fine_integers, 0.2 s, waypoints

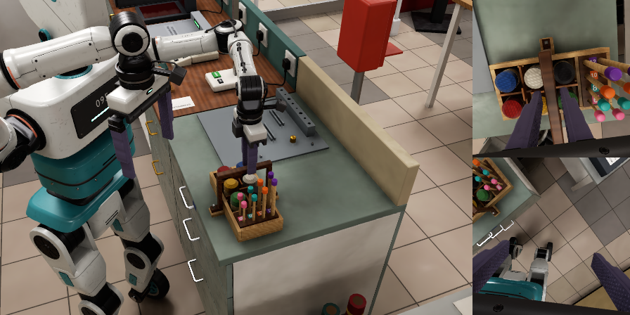R 411 -158 422, 0 0 -100, 0 -100 0, 128. L 486 170 155, 0 1 -100, 73 -69 -1, 28. Base. Camera 905 -733 1024, -35 68 -64, 89 45 -1
41057,-15818,42159,-31405,7,-4,12800,48581,17001,15521,-28787,-12413,-40,2794,0,0,0

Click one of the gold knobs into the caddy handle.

41045,-15827,42167,-31404,8,-7,12800,48598,17532,17767,-28766,-12525,35,2794,0,-1,0
